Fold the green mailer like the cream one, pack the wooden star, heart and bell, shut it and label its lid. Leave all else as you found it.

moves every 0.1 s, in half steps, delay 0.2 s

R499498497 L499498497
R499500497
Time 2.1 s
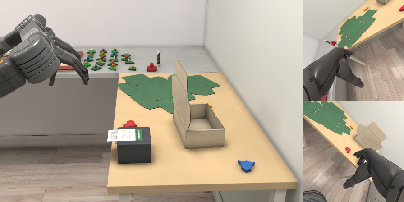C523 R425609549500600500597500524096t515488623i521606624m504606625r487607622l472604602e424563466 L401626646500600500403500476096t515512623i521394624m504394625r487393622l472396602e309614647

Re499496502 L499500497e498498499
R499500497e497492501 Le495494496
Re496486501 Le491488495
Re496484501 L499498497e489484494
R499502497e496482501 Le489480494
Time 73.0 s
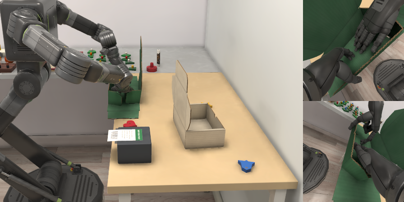C523 R462663620485598512516490598029t555604574i526641600m504654602r482645597l460623585e434588528 L458653655468595505407467516073t515498625i523407626m506412625r490459560l479460555e435609734

R503496518523504499500m500502498 Ll500500502
R503498509513502500500m500501498 Lr500500502
Rm500502497
Rm501502498
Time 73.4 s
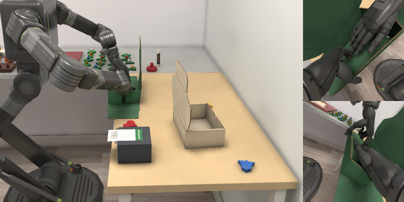C523 R463662623487595527518476595027t555604574i526641600m504651605r482645597l460623585e430593527 L458653655468595505407467516075t515499625i523407626m506412625r490460563l478460557e435609734

Rm501504495 Lr500500501l501500501
Ri500503496m501503496
Rm500504493
Rm500505492 Lt501500500
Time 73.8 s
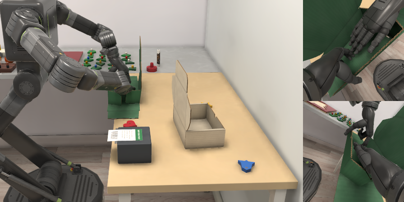C523 R463662623487595528518475595027t555604574i526641600m504650606r482645597l460623585e429594526 L458653655468595505407467516075t515499625i523407626m506412625r490459564l479460558e435609734

Rm500506491
R499502502499500502500i501503496m500506491
R496506501494498504500m500506491 Lt500499500
R494510498487496508500m501505491
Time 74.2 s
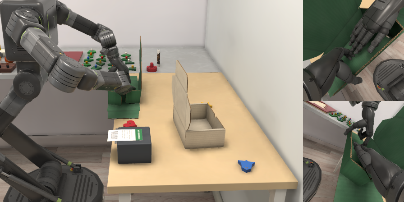C523 R463662623487595528518475595027t555604574i526641600m504651605r482645597l460623585e429594526 L458653655468595505407467516076t515500625i523407626m506412625r490459565l479460558e435609734

R494510494480496510500m501504491 Li501496500
R494512492478494510500m501502494
R497512491479494508500m501504493
R501510492481494507500m500499502 Lm501499500
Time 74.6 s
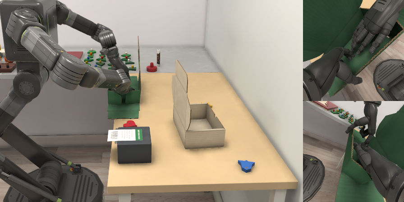C523 R461663621484597518518485597030t555604574i527641600m505656596r482645597l460623585e433591528 L457653655468595505407468516076t515500624i523407626m506412625r490459565l479460558e435609734

R502508494m500498505 L499508504t500501500i500495499m501495500r500500501
L499504504t500505500i500494499m500491500l500501501
Rm500498504 L499500504t500506500i500494499m500489500
Rm500498503 L499492502t499505500i500494500
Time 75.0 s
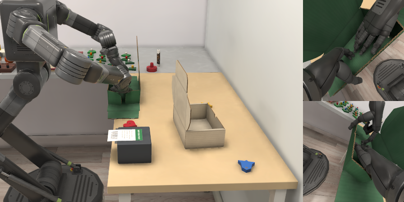C523 R461664620483598509516494599030t555604574i527641600m505656598r482645597l460623585e435588529 L457653655468595505407467516079t516501624i524406626m507409626r490459565l479460559e435609734

R500504500t502500500 L497476501i500494499m500494500e511484499
Rt500501500r501499501 L496464501m500495500
L496470501i500501500m500499500
Rm500499502r501498502 L497486501i500501500m500501500
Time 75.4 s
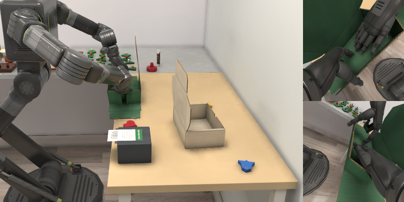C523 R462665620482598509516494599029t557604574i527641600m505654601r482646596l460623585e435588529 L457649655466594506407466516094t515508624i524399625m506399626r490460566l479461559e436607734

Rt497501500 Lt500499500
hold
Rt501500500m499500500 Lt500499500
Rr501498502 Lt500499500
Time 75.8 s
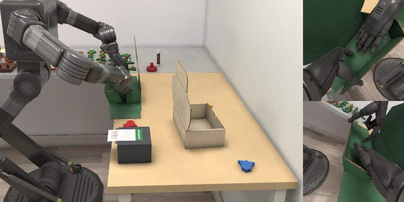C523 R462665620482598510516493599028t554605574i527642600m504654601r482645597l460623585e435589529 L457648655466594506408465516093t515508624i524400625m506400626r490460566l479461559e437606734

hold
Rt501499500r501498503 L497498501
Rt500500501r501497503 Lt500499500
Rm500499500r501497503 Lt500498501
Lt500499500
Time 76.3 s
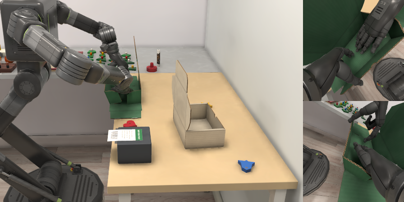C523 R462665620482598510516493599029t556604574i527642600m504655601r482646597l460623585e435589529 L457648655466594506408465516093t515507624i524400625m506400626r490460566l479461559e437606734

Rm501498502r500497504
Rm501497503 L497498501t499500500i500502500
R501502498498496499500 L491472510499504497500t500501500i500508500m500506500
R507504498497492497500m500497503 L481436519499508496500i500513500m500511500
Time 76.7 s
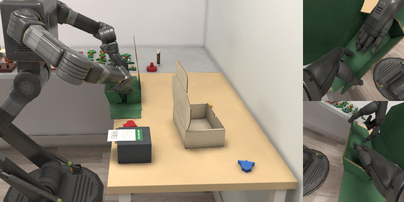C523 R462665620482598510516493599029t556604575i527642600m504654601r482645597l460623585e435589529 L456648655466594506408465516092t515507624i524400625m506400626r490460566l479461559e437606734

R511504497494490494500m500497503e513494511 L469430536497518491500i500512500m500511500
R514504496494488492500m500497504e513492511 L458454552496526486500i500512500m500512500
R514506496494488492500r499498502 L460500571490530484500i500506500m500510500
R516506497494488492500m499497504 L472534586485532482500i500504500m500505500
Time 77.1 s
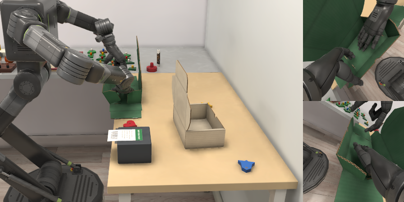C523 R464665619486599508510494599029t556604575i527642599m506653602r484644599l460623585e436588530 L452638661472596507408471526078t515508624i524416625m506413626r490460566l479461559e435601741

R511506497m498498502 L492558596477530480500t500496501m500500499
Rr498499501 L505566601474526477500t500486502i500506500m500503499r500500499l500499499
Rm498498503 L513558590473520472500t500497500i500501500m500502500r500500501l500499500
L511544571475514467500t500495499i500499500r500500501
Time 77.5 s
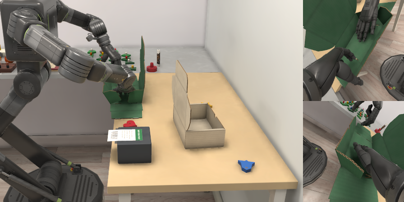C523 R466665619491599506504494600029t556604575i527642599m506654601r484644599l460623585e437588531 L449645675483599501412485544072t515505625i524420625m506418625r490460566l479461559e418599759

Rm498497503r498500500 L498520531483512463500t500494499l500500501
L481502494489508461500t500491499
Rm498497503r498500500 L477506455495506465500t500490500
L483526434496502473500t500492500i500507500m500507499r500500498l500500499e505572472
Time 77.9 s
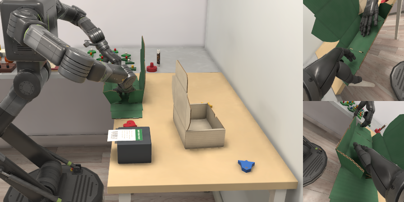C523 R466665619490599506504494600029t556604575i527642599m505654601r483644598l460623585e437588531 L450652686505599489416510553061t515495625i524420625m506420625r490460566l479461560e394591773

Rm498497504 L511526447499502485500t500499500i500501500m500501500r500500499l501500500e522562471
L541504484500504494500t500496500i500502500m500502500e527516488
Rm498496505 L561484507501516498500t500496500i500502500m500502500r500500501e531476502
L561482505500528500500t500495500i500504500m500504500e539464504
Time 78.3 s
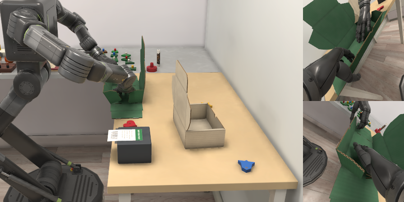C523 R466665619490599506504494600029t556604575i527642599m505655601r482645597l460623585e437588531 L451655676519597486420524555050t515488624i524423625m506423625r490460565l479461560e394600769

Rm498496504 L554484488500534500500t500499500i500502500m500502500e550468495
Rm499495505r500499501 L548486474500538500500t500492499i500503499m500502499r500500499l500500499
Rm500496505 L539486458497538501500t500483497i499506499m500506498r500500497l500500497
R499504497497498501500m501495506r501499501 L529488450494540504500t501475494i499510498m500509497
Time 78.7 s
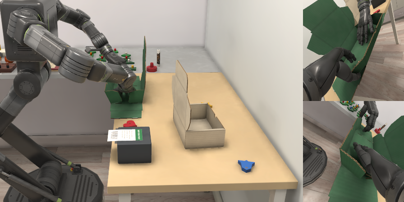C523 R466665619490599506505495600029t556604575i527642599m502655601r481645597l460623585e437588531 L460652676517597484430524568044t516485625i524426625m506426625r490460566l479461560e399596770

L516490450494534506500t501480495m500508498r500500497l500500497
Rm501496504r502499501 L505492459496528507500t502483495i499507498m499506498r500500497
Rm501496504 L497496463496524507500t501492497i500503499r500500497l501499498
Rm501495505 L494496467496522507500t501490498i500509499m500509499r500500497l501499498
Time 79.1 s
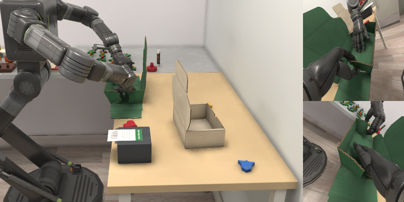C523 R466665619490599506504494600029t556604575i527642599m503654601r481645598l460623585e437588531 L465651667509597477449524583010t516461619i522437623m506436622r490460562l479460556e414590765

Rm501494506 L490498467495522509500t500496500i500506500m500506500r500500497l500499498
L485500468497520510500t498518506i501493503m501494504r500500499l500501500
Rm501494506 L481502467497520510500t498523507i501488503r500500505l500501505
Rm501494507 L481504469498522508500t499523505i501491502
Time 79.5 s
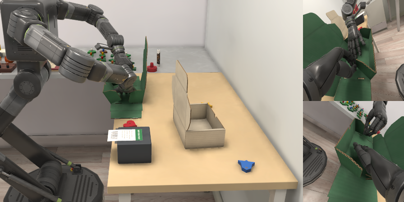C523 R466665619490599506505494600029t556604575i527642599m504654601r482644598l460623585e437588531 L463650660500597474460524589003t516459620i523441623m506441622r491460559l479460554e421588761

L471508467497526510500t500515502m500497501
L460512466497528510500r499500502l500500502
L476504482496512505500t501503500i500501500r499500502
L510492509499490496500t502499500
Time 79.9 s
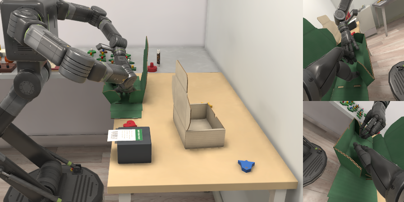C523 R467665619490599506504494600029t556604575i527642599m505654601r483644598l460623585e437588531 L458652654490596473474524593035t513482625i524432625m506433625r490460564l479461559e426590757

R496504499 L532484531503476490500t502496500r500500501e486472523
L528488536503474490500t502495500e484470524
L519492533502476492500t501495500
Rm500493507 L515494532502478492500t501495500
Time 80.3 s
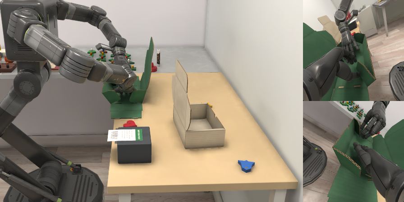C523 R466665619490599506504494600029t556604575i527642599m505654601r483644598l460623585e437588531 L462651658496596473466524591032t515480625i524433625m506433625r490460566l479461560e424587759

Rr500500501 L511496539505474491500t500496500
L506498548507470490500t500497499
L500498540505474491500
Rr500501499 L499498523
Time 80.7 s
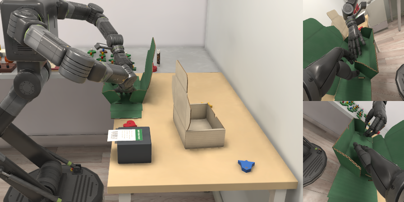C523 R466665619490599507504494600029t556604575i527642599m505653602r483645598l460623585e437588531 L464650664504597475454524586027t516475625i524433625m506433625r490460566l479461560e420586762

Rr500500499 L500498506
Rr500502498
Rr500500499
Rm500494507r500499500
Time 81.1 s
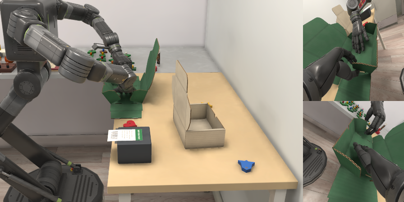C523 R466665619490599507505494600029t556604575i527642599m504653602r483645597l460623585e437588531 L464650668509597477448524582026t516474624i524433625m506433625r490460566l479461560e414588766

Rr500499501
L499498497
hold
hold
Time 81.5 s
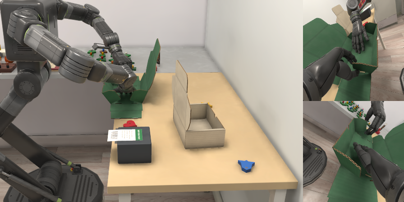C523 R466665619490599507504494600029t556604575i527642599m504654602r483645597l460623585e437588531 L464650668509597477448524582026t516474624i524433625m506433625r490460566l479461560e414588766

hold
L508480528498488506500t499497500i500502500m500503500
L518462556498476512500t500495499i500503499m500503499
R496502499 L529452574497466516500t501488497i499506498m500506498r500500497l500500498
R494502498 L531458567496464518500t502483495i499509498m499508497l501500497
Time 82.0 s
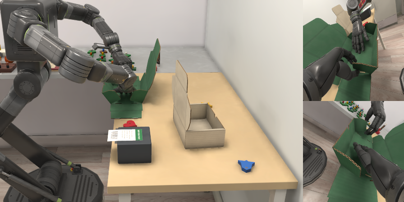C523 R466665619490599507504494600029t556604575i527642599m504654602r483645597l460623585e437588531 L465649669508597477446524581025t515474624i524434625m506433625r490460566l479461560e413587766

R490502497 L539468563494462519500t500502501i500498501m500499501r500500501l501500500
R489502496 L545478563494460519500t499502501i500499501m500500501r500500501l501500500
R486502498m501494506 L553494565494460519500t499510503i501495501m500495502r500500502l500500502
R486504498m502494506 L557508565494460517500
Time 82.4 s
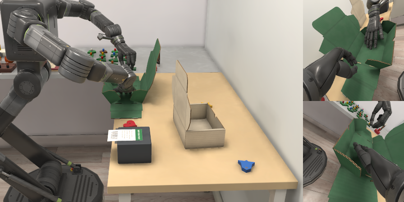C523 R466665619490599506505494600029t556604575i527642599m503653602r483645597l460623585e436588530 L471641683502597475424518563010t516464622i523438625m506438624r490460565l479461558e406581771

R486504498 L559522557495460515500
R489504496m503495505 L555534545498460514500e518508491
R492506498 L546536527498460514500
Rm503495505 L535536509500460515500
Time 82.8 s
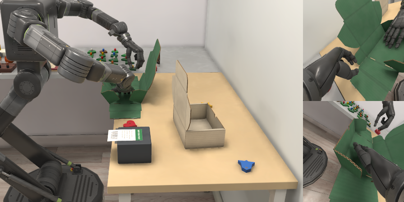C523 R464664619490599506505494600029t556604575i527642599m503653603r483645597l460623585e436588530 L481642694498596472411511543020t515470624i524435625m506435625r490460566l479461560e405581771

R497508497m503495505 L523532486501460515500
R497506497496498501500m503495505 L515528465501460515500
Rm503495506 L506522437501462515500
L499522420502466513500
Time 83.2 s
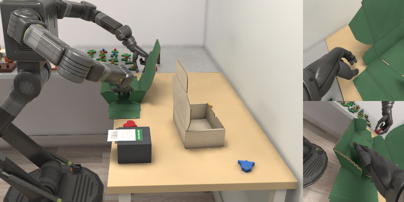C523 R464665619490599507505494600029t556604575i527642599m503653602r483645597l460623585e436588530 L488650697496595470402502519020t515471624i524435625m506435625r490460566l479461560e411584768

Rm503494506 L497514438501478509500
Rm503494506
L499498497
hold
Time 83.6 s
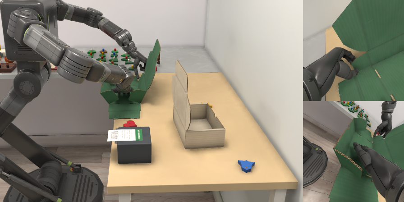C523 R464665619490599507505494600029t556604575i527642599m504654602r483645597l460623585e436588530 L489654684494595470400493497020t515471624i524435625m506435625r490460566l479461560e420592761

hold
Rm502494507
hold
R496506499 L488498498
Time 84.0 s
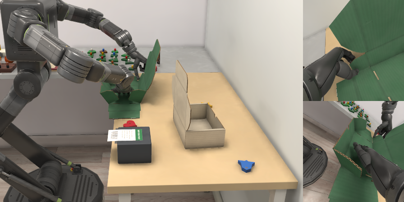C523 R464665619490599506505494600029t556604575i527642599m505654601r483645597l460623585e436588530 L489654684494595470400493496020t515471624i524435625m506435625r490460566l479461560e420592760

R498508499 L470498495
R498510499 L451496495501498496500
R498508499 L444492499502498488500e467500523
Rm500493507 L445486495502500482500e465502523
Rr499499501 L446486485500500479500e470508516
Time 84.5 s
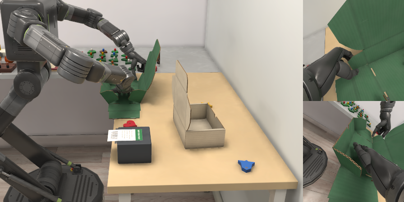C523 R464665619491599507505494600029t556604575i527642599m506654601r483645597l460623585e436588530 L485654683495595470400494496021t515471624i524435625m506435625r490460566l479461560e418593761

Rm498493508 L453484470500502479500i500503500
Rm497493507 L463484459501500477500
L479486449502500475500
Rm496493507r499499501 L491488444500500473500t498499500i500505499
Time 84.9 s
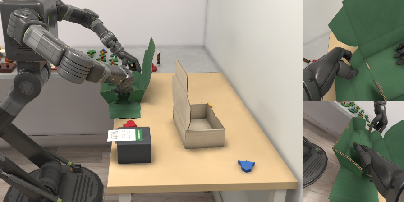C523 R464665619491599507504493600029t556604575i527642599m507654601r483645597l460623585e436588530 L475652681508595471400506495022t515471624i524433626m506435625r490460566l479461560e412594764

L501492444500502473500
Rm496493508 L509500446500502473500
L518506449500500473500
Ri500502498 L525510455500500473500i500499500e517542459
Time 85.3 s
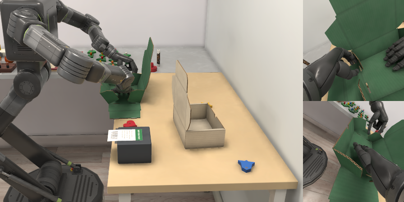C523 R464665619491599507504493600029t556604575i527642599m506654601r482645597l460623585e436588530 L473649672523593472403523495020t515471625i524437625m506435625r490460566l479461560e414602760

Ri500503497 L527512460502500475500e517536461
Rm497492508 L529514467501500477500i500498501e513532466
Ri500502497 L518504485i500497501
L496480511499500504500
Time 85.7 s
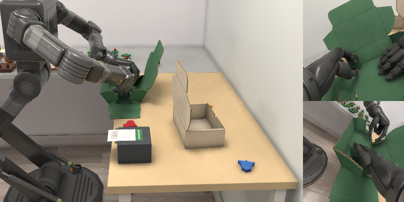C523 R464665619491599507504493600030t556604575i527643597m505654601r482645597l460623585e436588530 L478651663539588473408540496020t515471625i523438625m506435625r490460566l479461560e417610752

Rm497492508 L486454536500500519500
Ri500502498 L490442551499500529500
Rm497492508 L496438553498500525500
Ri500502497r501500501 L492434552500500515500e487430548
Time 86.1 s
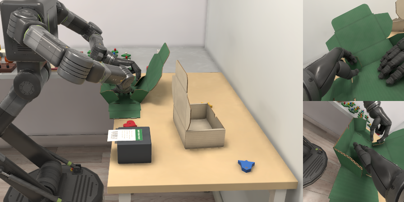C523 R464665619491599507504493600030t556604575i527643598m505654601r482645597l460623585e436588530 L479648663540588473408540496021t515471625i523436626m506435625r490460566l479461560e417609753

Ri500501499 L488446538
Ri500499501m497492509 L491468522
Ri500498502
Ri500499501
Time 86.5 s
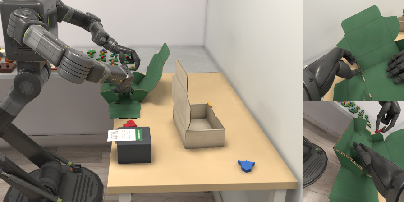C523 R464665619491599507504493600031t556604575i527645595m504654601r482645597l460623585e436588530 L477637673530591472405530496021t515471625i523435626m506435625r490460566l479461560e415597761

Rm497492508
Rm497491509
Ri500499501m497492508r501499500
Rm497491509 L498496508499506502500t500503500i500497500m500497500
